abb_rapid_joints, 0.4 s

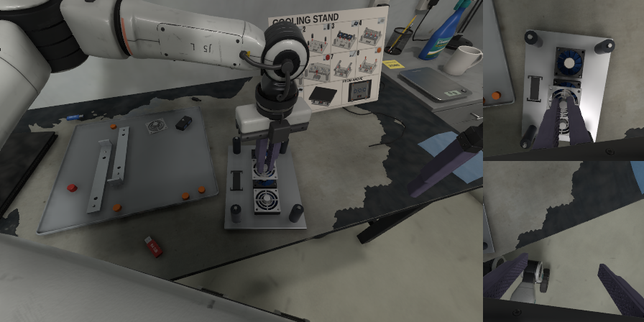R joints -26 132 28 116 -58 71 -140, 392 -295 168, 0 0 -100, 0 -100 0, 128. L joints 101 18 -101 95 -80 82 -75, 440 38 84, 0 1 -100, 49 -87 -1, 13. Torso joints 207. Base. Head 15 52. Camera 143 19 469, 60 16 -78, 25 -97 0
T_ROB_R: MoveAbsJ [-26.4,132.0,28.0,115.6,-57.6,70.7,-140.2], vmax, fine, tool0;
T_ROB_R: g_MoveTo 128.0;
T_ROB_L: MoveAbsJ [100.7,18.1,-101.0,95.1,-80.3,82.1,-75.4], vmax, fine, tool0;
T_ROB_L: g_MoveTo 13.2;
Set_torso [207.0];
Set_base [0.0,0.0,0.0];
Set_head [14.5,51.6];

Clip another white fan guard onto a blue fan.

T_ROB_R: MoveAbsJ [-26.4,131.9,28.0,115.6,-57.6,70.7,-140.2], vmax, fine, tool0;
T_ROB_L: MoveAbsJ [99.6,18.1,-101.6,95.0,-81.5,80.8,-75.4], vmax, fine, tool0;
T_ROB_L: g_MoveTo 0.3;
Set_base [-0.2,0.0,0.0];
Set_head [14.4,51.6];
